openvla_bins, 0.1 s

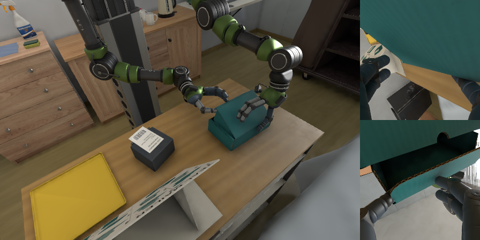R 158 -65 714, 85 35 -40, 51 -75 43, 53, tips 0 -39 145, 12 31 148, -12 32 147. L 260 10 675, -56 79 26, 77 38 52, 95, tips 0 58 144, 12 -54 147, -12 -54 147. Base. Camera 1430, -8 -69 -72

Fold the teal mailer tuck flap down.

129 127 129 128 122 120 77 128 134 127 128 128 128 128 125 127 128 128 128 128 128 128 201 128 128 128 128 128 128 128 128 128 128 128 128
